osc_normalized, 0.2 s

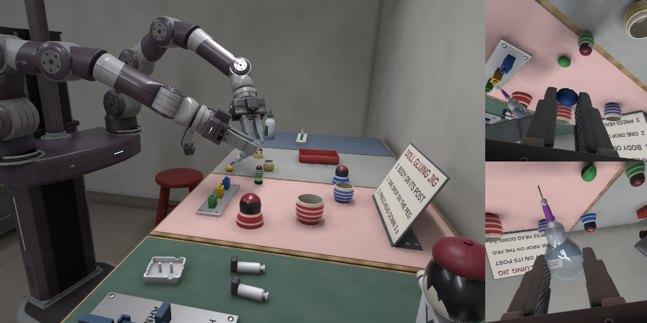R 646 54 121, 77 43 -47, -49 87 0, 38. L 613 147 112, 43 -39 -81, 68 73 1, 23. Base. Camera 987 -641 324, -44 85 -30, 88 47 1

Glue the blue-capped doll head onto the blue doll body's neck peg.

[0.007, 0.003, 0.000, 0.000, 0.000, 0.000, 0.22, 0.000, 0.000, 0.000, 0.000, 0.000, 0.000, 0.59, 0.000, 0.000, 0.000]
